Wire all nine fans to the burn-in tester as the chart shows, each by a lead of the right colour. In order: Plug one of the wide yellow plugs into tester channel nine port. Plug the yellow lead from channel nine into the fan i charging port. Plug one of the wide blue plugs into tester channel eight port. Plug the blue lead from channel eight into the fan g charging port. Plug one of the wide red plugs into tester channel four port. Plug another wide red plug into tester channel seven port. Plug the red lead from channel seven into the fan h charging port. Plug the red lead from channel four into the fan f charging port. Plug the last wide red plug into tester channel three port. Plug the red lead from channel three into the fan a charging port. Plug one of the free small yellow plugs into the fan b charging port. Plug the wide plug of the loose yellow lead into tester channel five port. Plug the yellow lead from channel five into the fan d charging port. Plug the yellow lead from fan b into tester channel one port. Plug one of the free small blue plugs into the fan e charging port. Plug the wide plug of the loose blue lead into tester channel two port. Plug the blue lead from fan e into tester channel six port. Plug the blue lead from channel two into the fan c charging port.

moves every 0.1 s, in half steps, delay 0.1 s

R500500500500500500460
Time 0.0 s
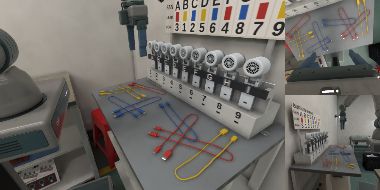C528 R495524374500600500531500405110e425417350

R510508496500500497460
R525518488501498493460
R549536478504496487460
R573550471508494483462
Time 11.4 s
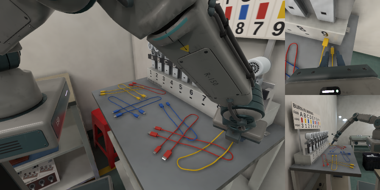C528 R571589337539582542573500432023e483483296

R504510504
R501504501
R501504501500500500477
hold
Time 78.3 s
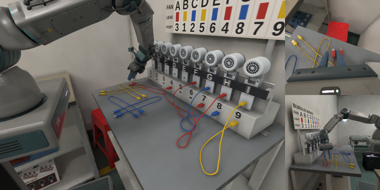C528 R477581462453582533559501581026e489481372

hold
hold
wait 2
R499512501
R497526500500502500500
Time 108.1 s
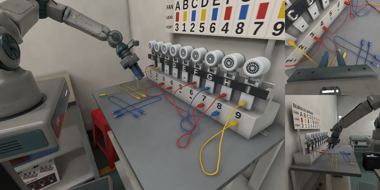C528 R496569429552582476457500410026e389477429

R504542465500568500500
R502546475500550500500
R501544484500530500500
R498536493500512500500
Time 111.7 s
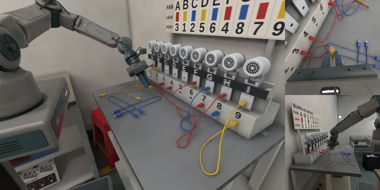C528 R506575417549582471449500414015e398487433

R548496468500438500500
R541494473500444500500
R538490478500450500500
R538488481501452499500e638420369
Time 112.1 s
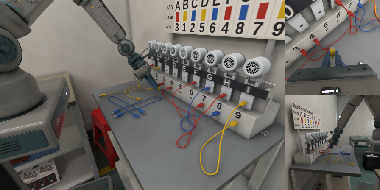C528 R515575410556582492487499401015e426458417

R541492478503446500500e624448370
R544494475501440501500e614464368
R545502471501440501500e606482371
R545518477501446501500e598506388
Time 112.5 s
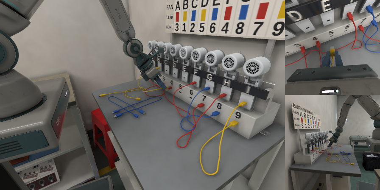C528 R524573405555582513524499403015e452445392

R541538487501458501500e585530418
R537548500
R531544508
R523528511
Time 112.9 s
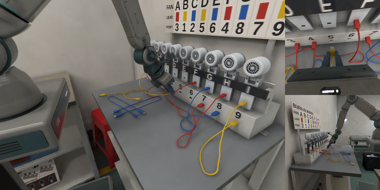C528 R532580404550582526546500411015e468449376

R516512507500500500500
hold
hold
hold
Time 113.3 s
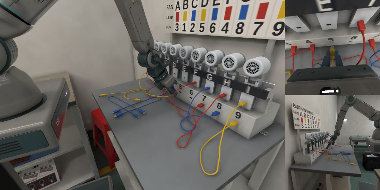C528 R534582405550582526546500411015e471453377

hold
hold
hold
hold
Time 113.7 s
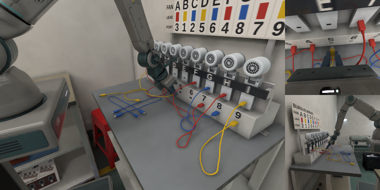C528 R534582405550582526546500411015e471453377

hold
hold
R507498504
R514498508
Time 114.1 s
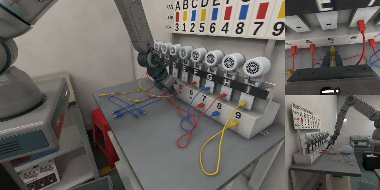C528 R534582405550583526546500411015e471453377

R520500511
R521504510
R526502511
R527500512
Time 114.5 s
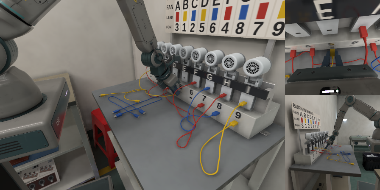C528 R538582407550583526546500411015e472454377

R526500511
hold
hold
hold
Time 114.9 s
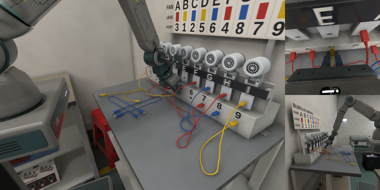C528 R539582408549583526546500411015e473455377

hold
R504500501
R499500499
R497500497
hold
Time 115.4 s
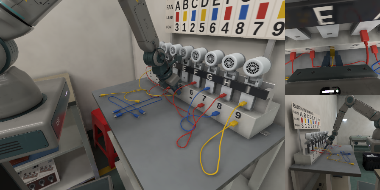C528 R539582408550583526546500411015e473455377

hold
R497500497500500500511
hold
R499498499
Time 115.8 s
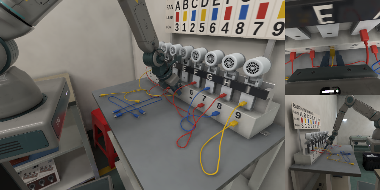C528 R539583408550583526546500411026e473455377

hold
R494492497
R481480490
R464458482
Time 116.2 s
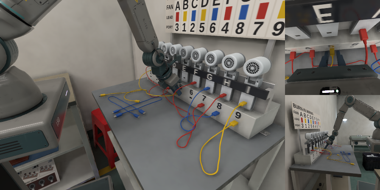C528 R539582407550583526546500411026e472454377

R449438475
R432438478500510500500
R416456488500526500500
R407482504500540500496
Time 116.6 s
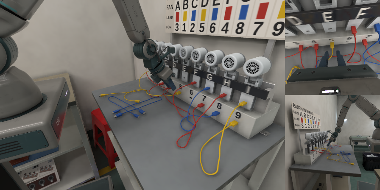C528 R529572403551582525544500410026e464444374

R405502514499550501500
R410512515499554501500
R414514517499554499500
R418516515499552499500
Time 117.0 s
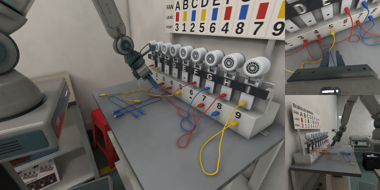C528 R511570404555583509515501401022e443441394

R420520514497550500500
R421524515497550500500
R434528516499542499500
R454536513500528497500
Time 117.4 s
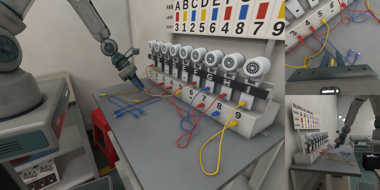C528 R495574407555583489480500402022e413452416

R476538505500516497500
R492530500
R496516501
R500506500
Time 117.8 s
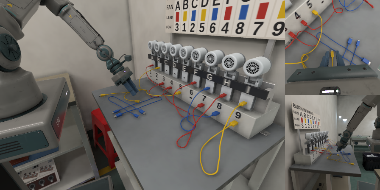C528 R488580409554582481467501406022e398466425

hold
hold
R500500500
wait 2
R503512500499504501500
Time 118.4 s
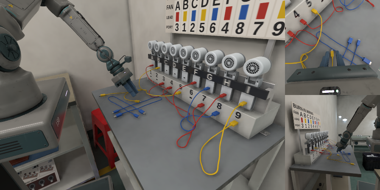C528 R488581409554582481467501406022e399466425

R504526501499506501500
R506538503500506500500
R501540501
R503532500
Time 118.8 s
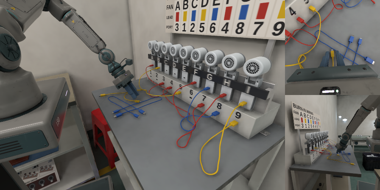C528 R489586409553582479464500407022e399471428

R500520500500502500500
R500512500
R500508500
R500506500
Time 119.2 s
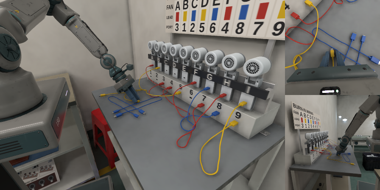C528 R489591409553582478463500407022e401475429

R500508500
hold
R500508500500500500478
hold
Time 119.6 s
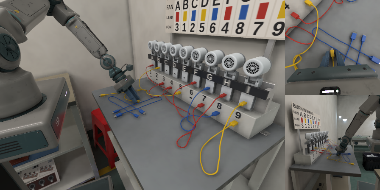C528 R489591409554582479463501407022e402475429

hold
hold
hold
hold
R500488500
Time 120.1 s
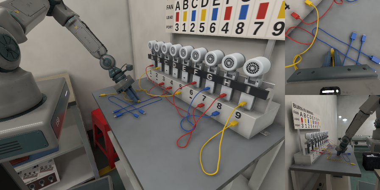C528 R489591409554581479462501407011e401475429

R503464500500498503500
R516430504500490503500
R530410507500480500500
R555418515500466500500
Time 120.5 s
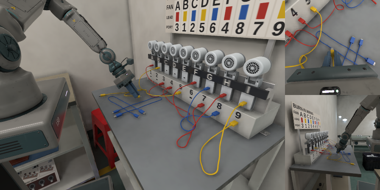C528 R490582410554582481467500406011e401469427

R577434522500450500500
R592450526500442500500
R594454527503438500500
R591456530503438500500
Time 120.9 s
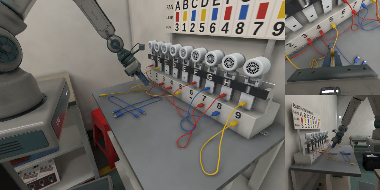C528 R506569414557582499500499400011e421449412

R589456529503438500500
R582468527501446499500
R572482523501456499500
R557502522501472501500
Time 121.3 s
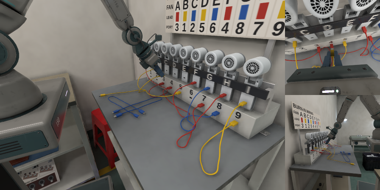C528 R523562419553582521538499408011e446439389

R546518519501486501500
R530522518
R519514512
R510504507
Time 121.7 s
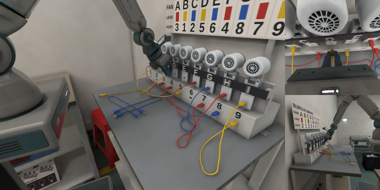C528 R531564423551582527547500412011e458443382

hold
hold
hold
hold
